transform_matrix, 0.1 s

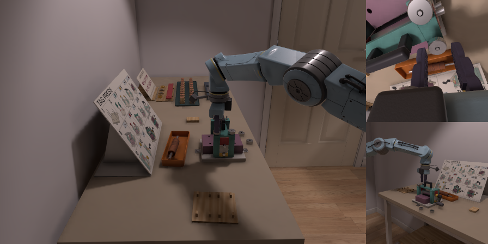R 767 28 134, -1 1 -100, -67 74 1, 31. Base. Camera 127 605 529, 76 -51 -41, -57 -82 -3
matrix: -0.739 -0.674 -0.010 0.767 -0.674 0.739 0.006 0.028 0.003 0.011 -1.000 0.134; gripper: 0.031
base: 0.000 0.000 0.000

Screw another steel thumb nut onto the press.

matrix: -0.753 -0.658 0.002 0.769 -0.657 0.753 0.022 0.023 -0.016 0.015 -1.000 0.157; gripper: 0.035
